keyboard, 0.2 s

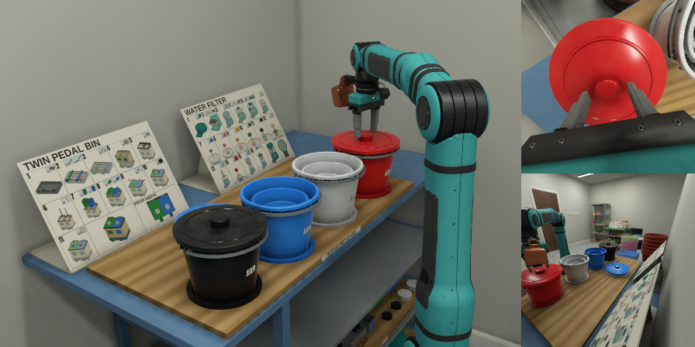R 297 518 1610, 0 100 -1, -78 0 -63, 62. Camera 722, -2 37 93, 100 4 0

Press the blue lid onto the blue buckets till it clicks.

> a19 r19 s10
